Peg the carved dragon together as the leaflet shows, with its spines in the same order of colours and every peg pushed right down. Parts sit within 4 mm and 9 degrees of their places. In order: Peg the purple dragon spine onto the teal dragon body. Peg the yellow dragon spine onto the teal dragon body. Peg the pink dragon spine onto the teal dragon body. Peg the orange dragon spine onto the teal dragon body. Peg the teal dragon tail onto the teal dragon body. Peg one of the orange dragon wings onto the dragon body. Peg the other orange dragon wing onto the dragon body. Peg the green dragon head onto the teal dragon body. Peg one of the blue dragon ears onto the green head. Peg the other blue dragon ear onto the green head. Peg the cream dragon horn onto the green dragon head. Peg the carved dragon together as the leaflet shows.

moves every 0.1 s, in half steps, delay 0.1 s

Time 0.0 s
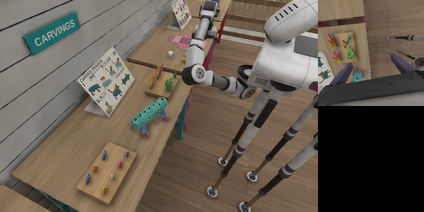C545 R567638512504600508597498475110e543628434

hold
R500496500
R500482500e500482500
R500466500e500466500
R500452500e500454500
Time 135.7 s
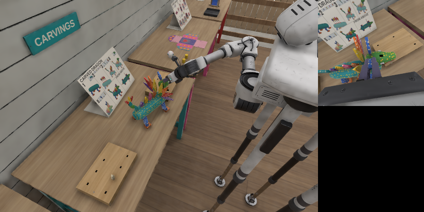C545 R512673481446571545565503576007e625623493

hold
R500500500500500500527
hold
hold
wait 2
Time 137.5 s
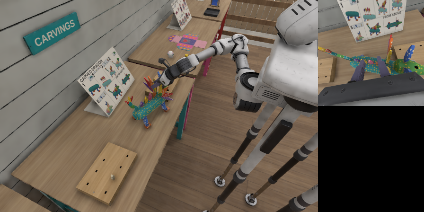C545 R492669458434573519528501596034e604622495

R457534395497460496500e423518501
R457534397500460498500e421520497
R459534397500460498500e420518493
R459536399500460498500
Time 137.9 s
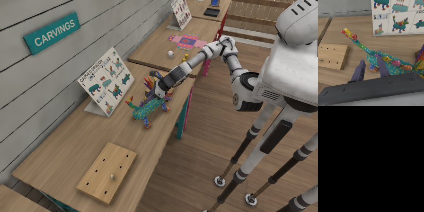C545 R483676436433574500500501600034e588626495

R460536401500462498500
R462536402500462498500
R462536402499460496500
R462538402501460496500
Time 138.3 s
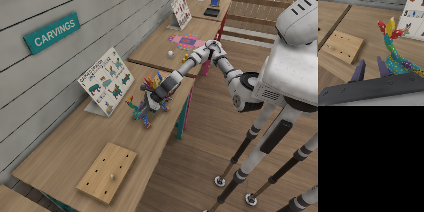C545 R474684416437576482473501596034e570631491

R462538400502460498500e416518463
R462540400502460498500e415516456
R462540402502462498500e419522453
R462542402502462498500e420524447
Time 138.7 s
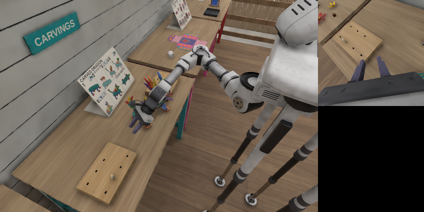C545 R466692395447578466447501585034e552635482

R462542402502460500500
R462542402502460500500
R462542404502462498500
R465544408502462498500
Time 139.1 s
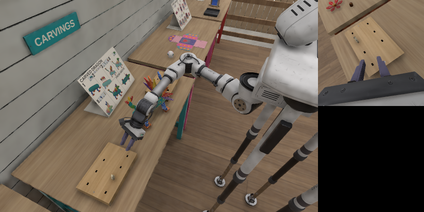C545 R458701375459579454425500567034e536641469

R465542412502464500500
R466540416502466500500
R469534428502474500500
R475528441500484500500
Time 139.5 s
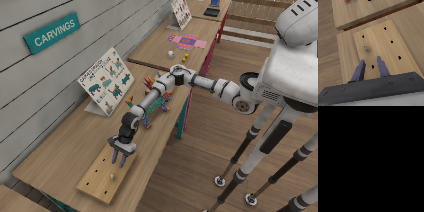C545 R450710357473580446411501546034e525650453

R482520456500492502500
R485516466500496502500
R491512479
R495510493
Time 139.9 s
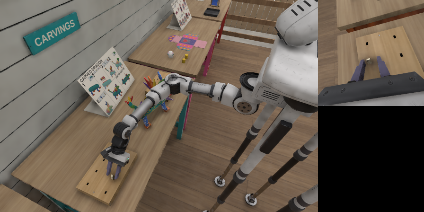C545 R446714348476580445409500540034e521654445

R498506500500500500500
R500504502
hold
hold
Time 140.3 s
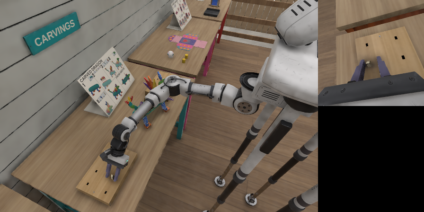C545 R446715348476580445408500540034e521654445

R500500500
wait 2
R504500497500500500466
R508500497
hold
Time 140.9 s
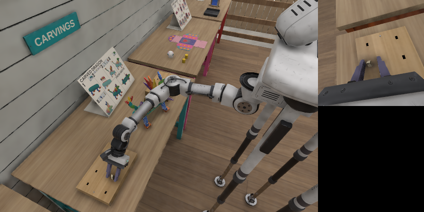C545 R447715347476580445409500540024e521654445

hold
R500500500
hold
hold
R500472500
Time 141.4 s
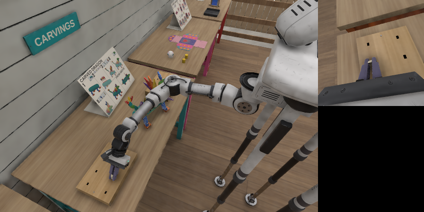C545 R447715347476580445409500540008e521654445

R503444504
R514430526
R526436555500502500500
R538444580500504500500
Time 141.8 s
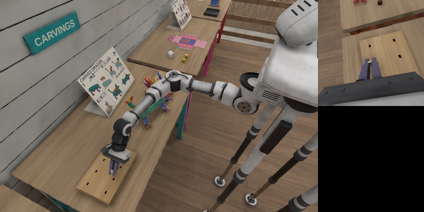C545 R450703352475580445409500541008e524647452

R545452591500504500500
R548456594500504498500
R548458594500504498500
R546458596500506500500
